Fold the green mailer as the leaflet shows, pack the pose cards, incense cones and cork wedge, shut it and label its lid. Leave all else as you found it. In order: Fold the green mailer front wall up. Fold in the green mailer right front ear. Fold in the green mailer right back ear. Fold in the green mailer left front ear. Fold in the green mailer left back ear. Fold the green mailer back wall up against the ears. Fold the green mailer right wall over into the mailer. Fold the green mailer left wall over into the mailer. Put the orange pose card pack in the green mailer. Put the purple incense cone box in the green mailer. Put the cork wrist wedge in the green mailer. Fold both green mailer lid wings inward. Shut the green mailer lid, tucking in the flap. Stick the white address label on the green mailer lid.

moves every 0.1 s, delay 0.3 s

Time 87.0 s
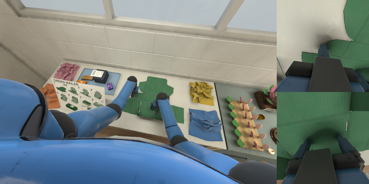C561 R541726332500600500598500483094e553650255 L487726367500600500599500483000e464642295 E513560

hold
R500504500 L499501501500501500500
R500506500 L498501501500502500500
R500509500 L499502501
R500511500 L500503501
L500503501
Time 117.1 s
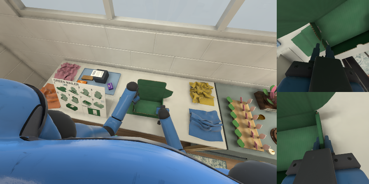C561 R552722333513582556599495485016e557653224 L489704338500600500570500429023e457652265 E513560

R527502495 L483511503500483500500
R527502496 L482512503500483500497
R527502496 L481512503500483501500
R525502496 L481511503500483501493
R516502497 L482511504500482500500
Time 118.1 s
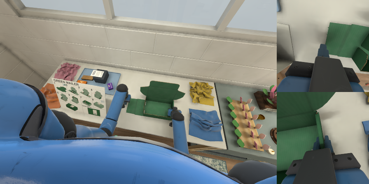C561 R573723331514582555599494484016e556653222 L471716341500600500599500485000e454653263 E513560

hold
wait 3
L501500500
L502499500
hold
hold
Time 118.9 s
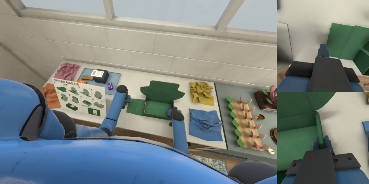C561 R573723331514582556599494485015e556653222 L471718341500600500599500485000e454653264 E513560

hold
L499516501
L498529502
L500523502
L503511501
L504504500
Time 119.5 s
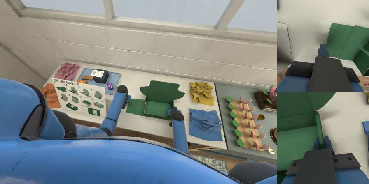C561 R573723331514582556599494484015e556653222 L471723341500600500599500485000e454653265 E513560

L505502500
L508502499
L510501499
L507500500
L506496500
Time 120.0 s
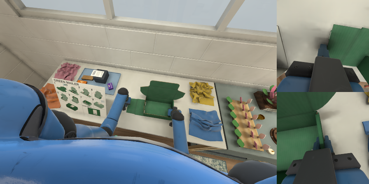C561 R573723331514582556599494484015e556653223 L473727341500600500599500485000e454653265 E513560

L507489499499501497500
L509483499499501495500
L511481499499500494500
L513481498499500494500
L518482498499501494500
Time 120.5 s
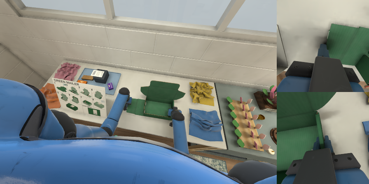C561 R573723331513582556599494485015e556653222 L474723340502600500599498485000e455653264 E513560

L521484497499501494500
L524488497499500494500
L524492497499500495500
L517498498499501496500
R501509499502500499506
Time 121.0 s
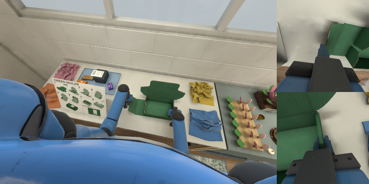C561 R573723331514582556599494485015e556653223 L481713340509600499598491485000e455653264 E513560

L503504500
hold
hold
hold
hold
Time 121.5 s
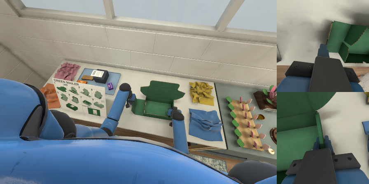C561 R573723331514582556599494484015e556653223 L485711339514599498598486485000e455653264 E513560

L489501502499500499500
L476502503499499498500
L472514505
L475529505
L487535503500500500500
L500532501500500499500
L508517500500500497500
